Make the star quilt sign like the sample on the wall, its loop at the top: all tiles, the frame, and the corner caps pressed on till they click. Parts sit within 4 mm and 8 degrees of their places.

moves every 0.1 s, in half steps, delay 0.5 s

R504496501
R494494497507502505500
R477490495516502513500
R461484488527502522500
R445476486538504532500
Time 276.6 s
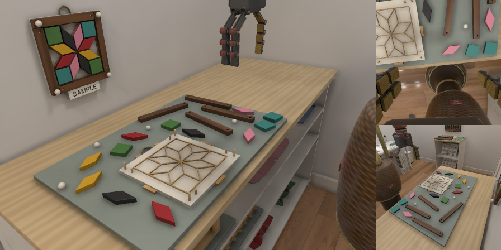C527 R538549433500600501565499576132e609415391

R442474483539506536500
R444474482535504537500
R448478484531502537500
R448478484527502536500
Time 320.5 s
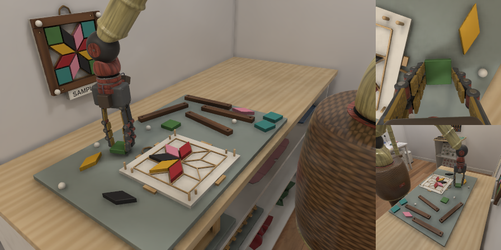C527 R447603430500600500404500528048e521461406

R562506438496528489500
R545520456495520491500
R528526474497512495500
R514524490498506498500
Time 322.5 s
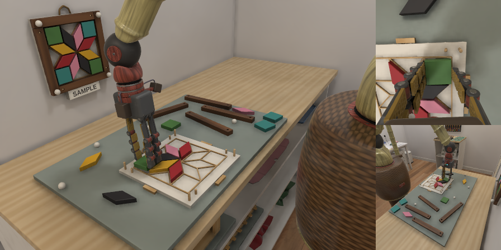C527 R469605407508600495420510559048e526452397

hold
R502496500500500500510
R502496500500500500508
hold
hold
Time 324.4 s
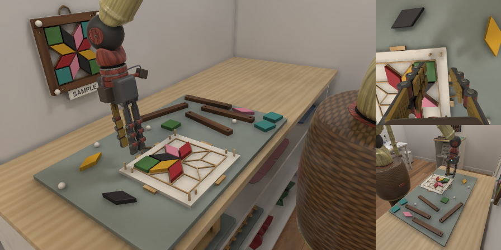C527 R454595411506600496424507565043e523454397

R479536505501506504500
R496524501
R502510500
hold
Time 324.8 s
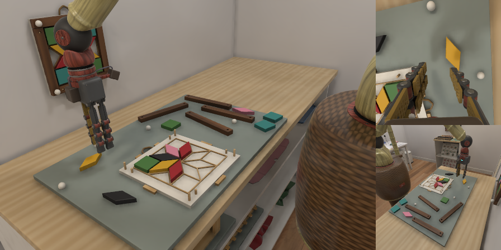C527 R433597416502600499431502573043e514466398

hold
hold
R502508500
R502520500
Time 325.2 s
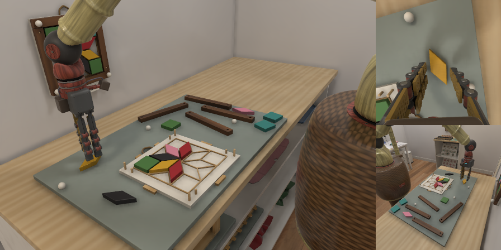C527 R428604417500600500434500575043e511471399

R502522500
R502514500500500502460
R504506499500500502460
R506500499500500500460
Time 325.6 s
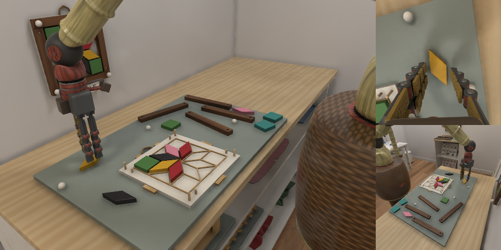C527 R428604417500600500434500575043e511472399

hold
hold
R502496500500500500463
hold
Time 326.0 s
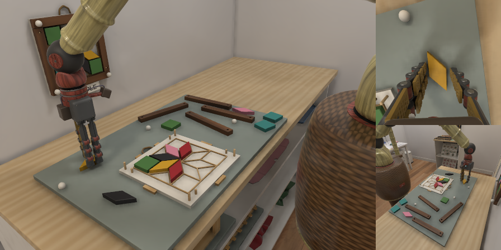C527 R428609417500600500434500575043e510474399

hold
hold
hold
R504492501
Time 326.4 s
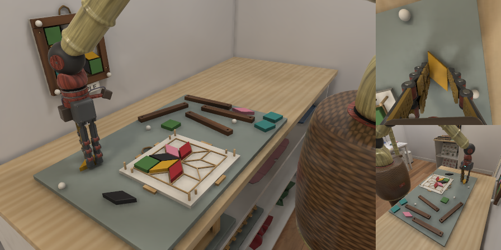C527 R428609417500600500434500575033e510474399

R504478501
R506458501
R526440500500504502500
R551434499500510500500
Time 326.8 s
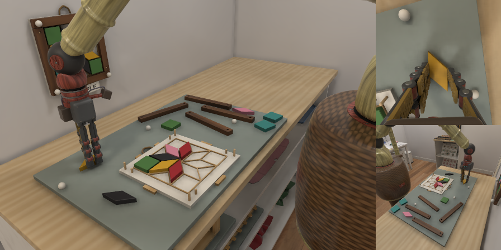C527 R428609417500600500434500575033e510474399

R585450498500516500500
R609472500500520498500
R623490500500526498500
R623496502500530498500
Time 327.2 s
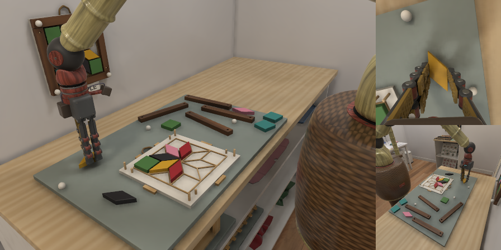C527 R429604417499600500434499575032e513468399

R623500500498530498500
R621498500498530498500
R621496500500530498500
R621496500500528498500
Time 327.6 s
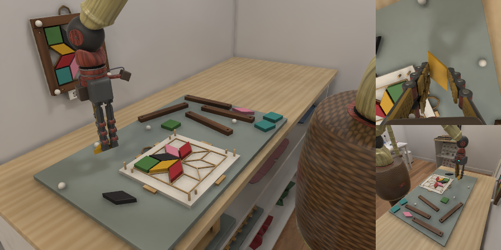C527 R448596417499600501444499583032e526452398

R617498499500524498500
R607502500500520498500
R583516500500516498500
R557528500500510498500
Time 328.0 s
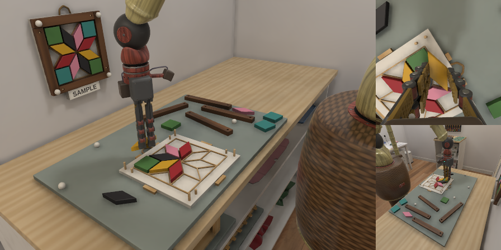C527 R474596417498600500465499594032e539441398

R528530500500506498500
R510520499
R504508501
R504500501
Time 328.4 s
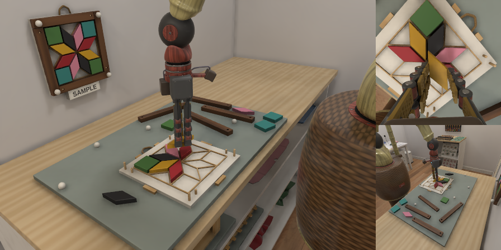C527 R498596417498600501482499598032e548436399

hold
hold
R504504499
R504510499498500500500
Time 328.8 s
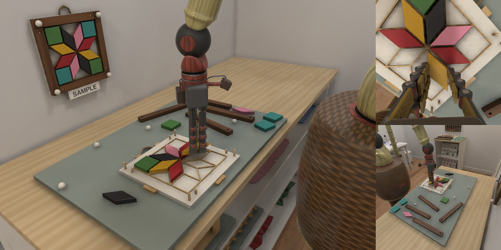C527 R503602417500600501486499599032e547438400

R502512498
R502508500
R502506500
R502506500
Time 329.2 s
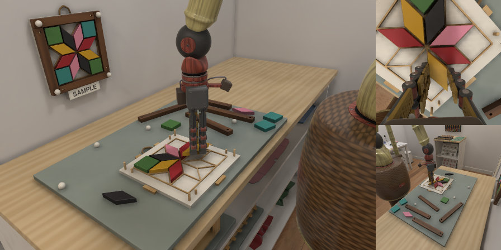C527 R504602417499600501486499599032e546439400

hold
hold
hold
R504496501500500500510
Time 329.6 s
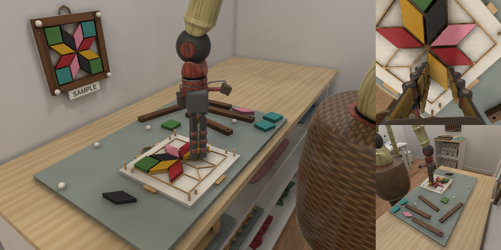C527 R504606416500600500486500599032e544441401

R502498500500500500507
R502498500
hold
R504492501
R504478501
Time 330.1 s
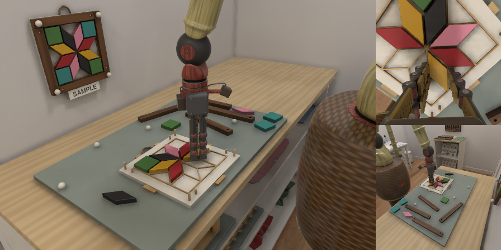C527 R504606416500600500486500599032e544441401

R506462503500502500519
R522448513500508500500
R546444531500518500500
R571460551500532500500
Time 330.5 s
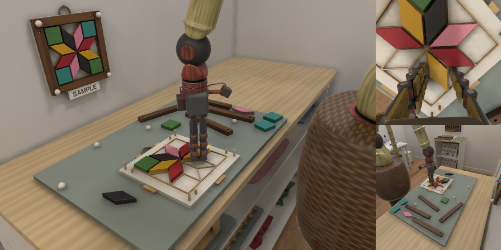C527 R504606416500600500486500599041e544441401

R590484564500542500500
R597496569500550500500
R597498571500556500500
R597498571500558498500
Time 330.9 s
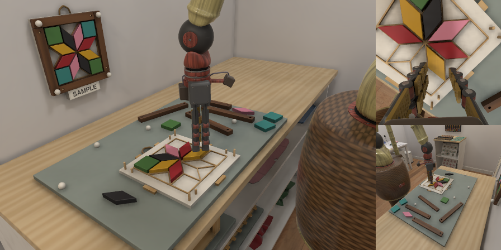C527 R508597420500600500492500600041e553434401

R597498571502558498500
R597500569502558498500
R597500569502556498500
R593504566500550498500
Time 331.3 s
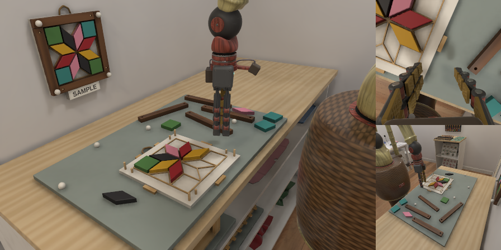C527 R528595434499600499528501596060e565430409

R586510561500542498500
R564526546503530496500
R540538528503520496500
R518536513502512498500
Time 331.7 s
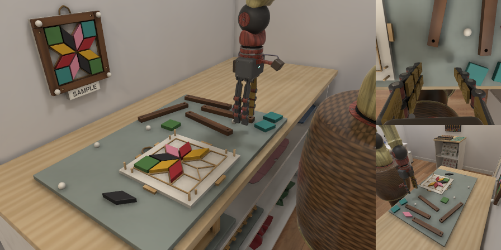C527 R549595449498600500566501575060e576429417

R506524503
R503510496
hold
R502496498
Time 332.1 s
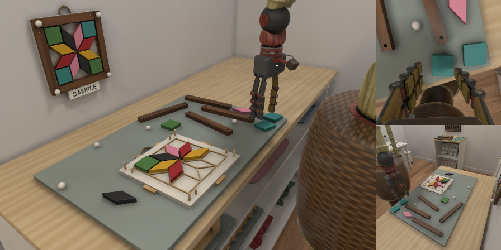C527 R563600459499600500582501557060e581433427

hold
R500500500
R500510498
R500520498
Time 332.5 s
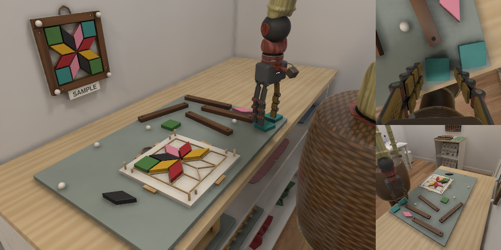C527 R563604460499600501583500556060e580435429

R500520498
R500516498500500498460
R500508498500500500460
R500500498500500500460
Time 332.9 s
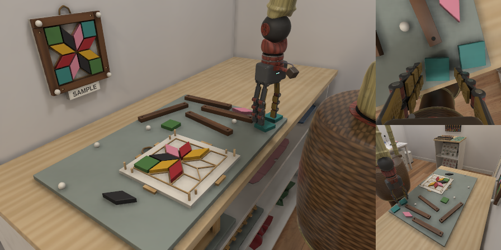C527 R563605460499600501583500556060e580436430

hold
R503498496500500500460
R502498498500500500460
R502498498500500500490
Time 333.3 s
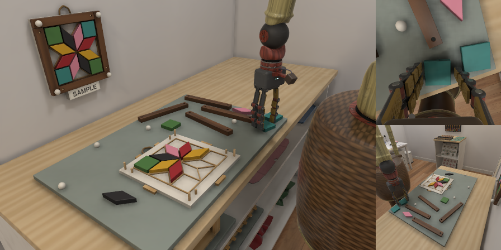C527 R563609460500600501583500556060e578439433

R502498498500500500490
R502496498500500500490
R500480498
R499462496
